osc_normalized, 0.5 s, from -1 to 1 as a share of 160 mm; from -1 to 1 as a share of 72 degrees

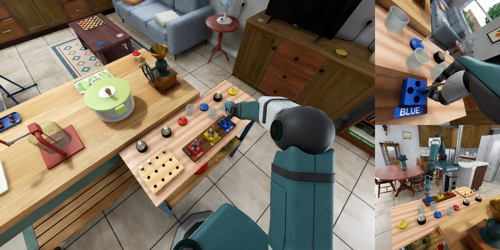R 502 481 83, 15 -6 -99, 52 85 3, 2, tips 16 34 124, 16 58 125, 7 45 63. Base. Head 50 57. Camera -15 227 805, 35 42 -84, 77 -64 0

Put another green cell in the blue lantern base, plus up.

[-0.005, -0.004, -0.122, 0.000, 0.000, 0.000, 1.00, 0.000, 0.000, 0.000, 0.000, 0.000, 0.000, 0.000, 0.000, 0.000, 0.000, 0.000, 0.000, 0.000, 0.000]
